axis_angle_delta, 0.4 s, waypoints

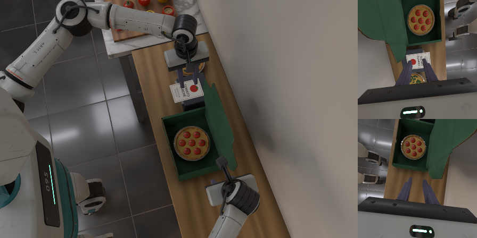R 585 -80 995, 4 34 -94, 100 0 5, 36. L 586 272 1019, 4 -9 -100, -100 0 -4, 36. Base. Camera 404 -228 1962, 11 37 -92, 96 -28 0

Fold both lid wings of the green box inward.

right position: 4.6 -0.7 1.5; rotation: -0.17 -0.98 0.03 0.4
left position: 4.5 0.3 1.8; rotation: 0.99 -0.16 -0.06 2.9
